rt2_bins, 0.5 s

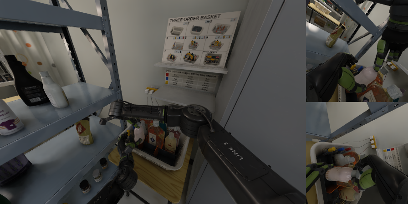R 583 24 1016, 2 -43 -90, 100 3 1, 19, tips 15 29 124, 24 64 126, 6 63 125, -10 43 56, -22 42 51. L 536 57 964, 83 -49 -26, -51 -86 -4, 77, tips 15 -1 124, 21 -93 125, 3 -93 125, -12 -93 122, -27 -95 107. Base. Head -7 30. Camera 114 -10 1436, 86 -11 -50, -12 -99 0

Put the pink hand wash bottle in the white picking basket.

0 134 132 133 127 129 180 243 128 128 128 128 128 128 128 128 128 128 128 128 128 128 128 97 167 125 146 113 120 49 128 128 128 128 128 128 128 128 128 128 128 128 128 128 128 128 128 128 128 128
